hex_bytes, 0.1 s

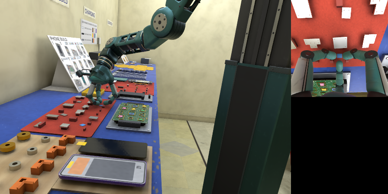R -162 252 784, 1 100 0, 57 -1 82, 19, tips 0 -18 137, 15 9 136, -15 9 137. Base. Camera 262, 2 25 97, 100 -9 0

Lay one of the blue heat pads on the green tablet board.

80280B81B800800800DF3800800800800800800800800800800800800
